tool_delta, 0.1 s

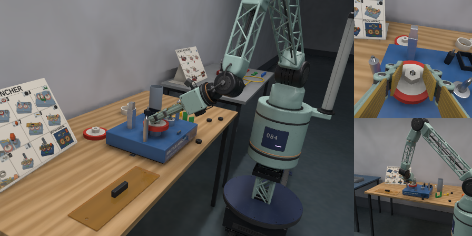R -40 424 1102, -74 57 37, 44 0 90, 49. Base. Camera 570, 3 36 93, 100 -9 0

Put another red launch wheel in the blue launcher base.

R503499497 B500500500
